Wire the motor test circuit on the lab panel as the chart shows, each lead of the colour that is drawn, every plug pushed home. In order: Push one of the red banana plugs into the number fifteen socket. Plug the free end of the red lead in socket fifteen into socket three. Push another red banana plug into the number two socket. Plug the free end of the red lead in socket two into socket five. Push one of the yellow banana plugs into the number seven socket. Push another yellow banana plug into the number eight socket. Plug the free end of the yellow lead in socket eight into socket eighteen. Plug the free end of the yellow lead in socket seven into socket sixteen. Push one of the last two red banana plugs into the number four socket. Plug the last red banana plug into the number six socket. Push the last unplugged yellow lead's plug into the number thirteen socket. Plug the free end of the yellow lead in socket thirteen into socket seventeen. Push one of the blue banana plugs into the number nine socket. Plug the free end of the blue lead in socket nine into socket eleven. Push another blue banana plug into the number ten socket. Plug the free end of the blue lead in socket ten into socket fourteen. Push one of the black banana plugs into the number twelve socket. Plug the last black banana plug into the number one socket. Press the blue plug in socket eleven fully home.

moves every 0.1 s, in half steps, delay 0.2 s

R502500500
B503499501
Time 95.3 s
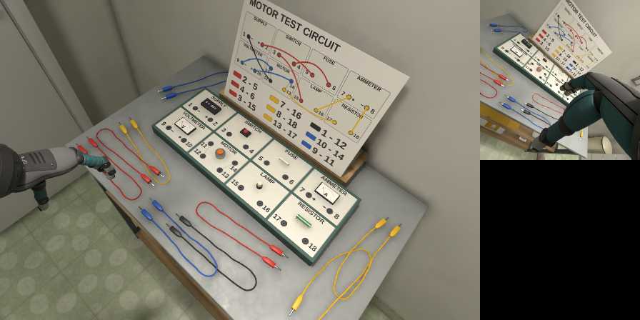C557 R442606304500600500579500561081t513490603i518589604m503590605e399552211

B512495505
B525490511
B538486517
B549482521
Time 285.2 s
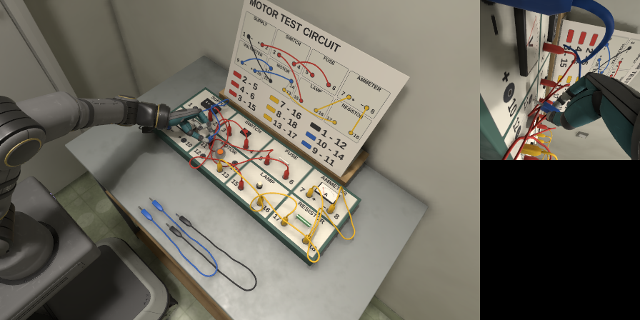C557 R487665374570553453566477572003t513528604i513548605m505537553e416593319

hold
R504500502492500504500t500509497i501491497
R506502504486502505500t501510497i502490497
R506502508477502509500
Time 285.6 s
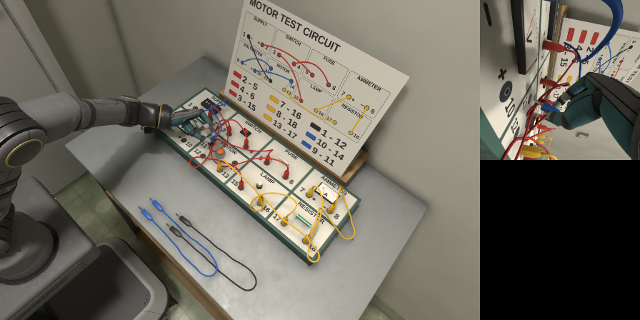C557 R487665373570553453565477572002t513528604i513548605m505537553e416594319

R506504508477502509500
R504504506482500507500
R504506502
R502508502
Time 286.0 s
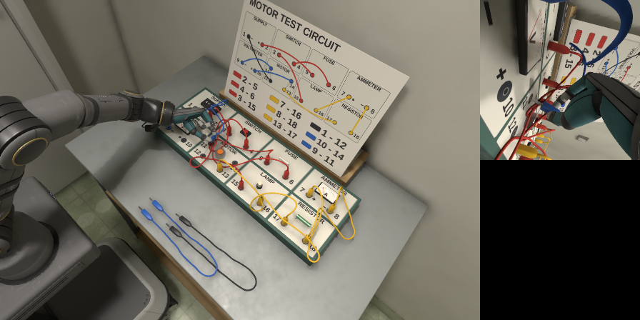C557 R488665374568551447567487573002t513528604i514548606m505537553e417595320

hold
R500506500
hold
R498502500
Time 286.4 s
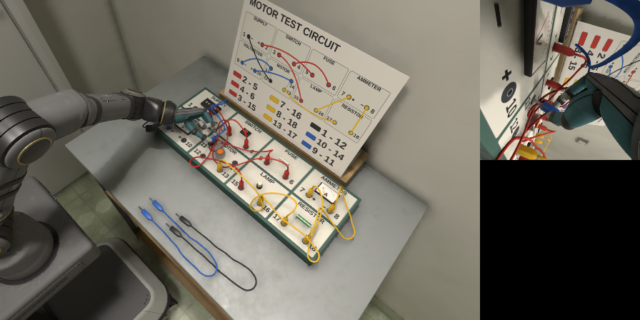C557 R488666375568550445567490574002t513528604i514548606m505537553e418596321

R498502502
R496502506t501512496i502487495
R494502506t501514495i502485494
R494502506t501516494i502483493
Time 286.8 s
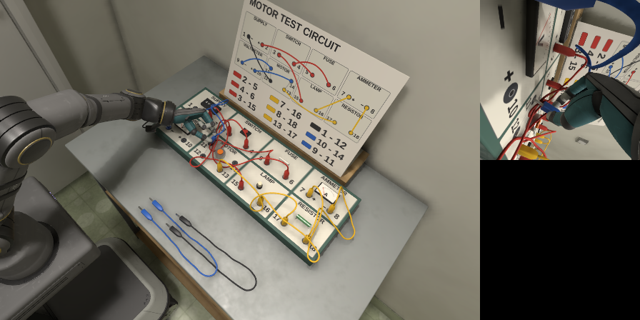C557 R488666375568549445567490574002t513528604i514548606m505537553e418596321

R494502506t502518494i502481492
R494502506t503520492i504480490
R494502506t503521492i504478490
R496504504
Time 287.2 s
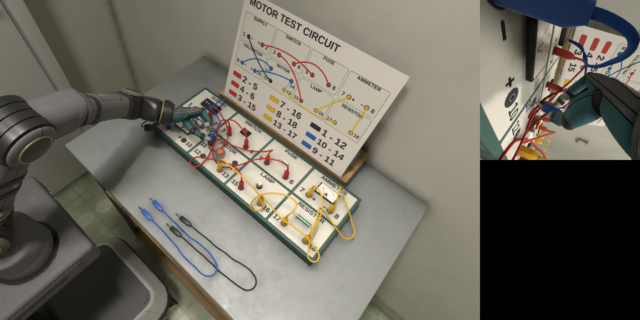C557 R487666376568549445567490574001t512529604i515548606m505537553e418596322

Rt502514495i502486494
R500506502t502508498i501492497
R500506500
R500506500
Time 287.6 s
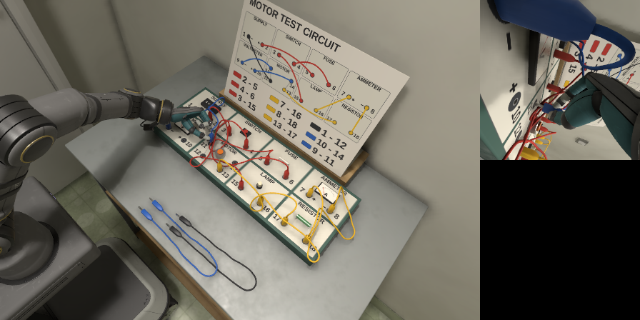C557 R486667376568549445567490574000t511530604i514546605m505537553e418596322

Rt503510497
Rt503513496i502488496
Rt503515495i502486494
Rt503517494i503483493
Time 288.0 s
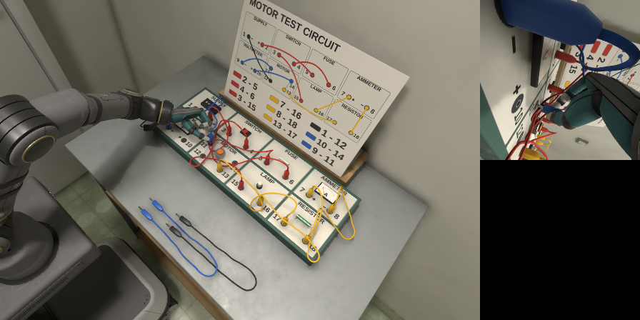C557 R486668376568549445567490574001t511528604i513547605m505537553e418596323

Rt504520493i504480491
Rt505525489i505475487
R500504500t506534481i506466478
R500506500t506535480i507466477
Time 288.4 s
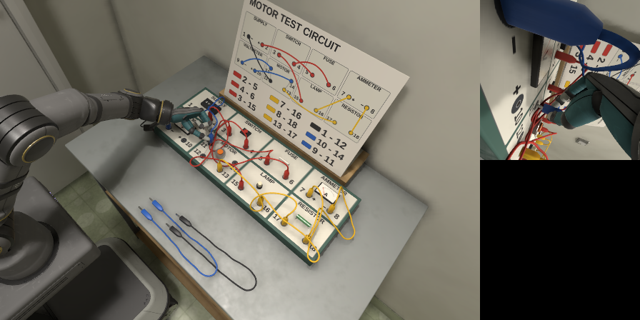C557 R486668376568549446567490574001t511529604i514547606m505537553e418596323

R502512500i508465477
R502518498
R502524498
R500526498
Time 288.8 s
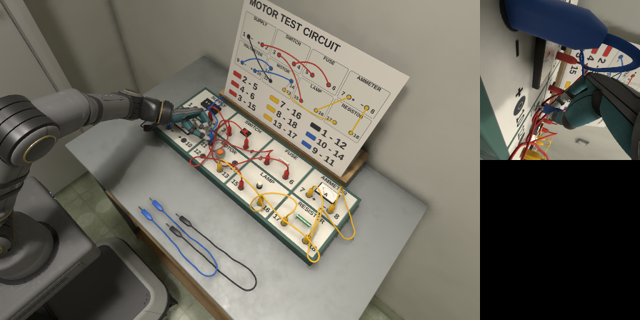C557 R486668377568549446567490574000t509530604i514547606m505537553e418597323

R502530498
R502528496
R504526496
R504520496t511526488i506472484
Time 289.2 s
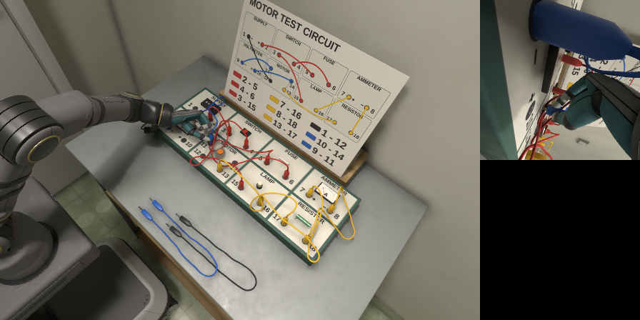C557 R486671377568549446567489574000t505531603i513547606m505537553e419598324

R504510496t505509498i502489497e506506494
R504500496t502499501i500501500
R506498496t503498501i500501500
Rt503498500i500501499
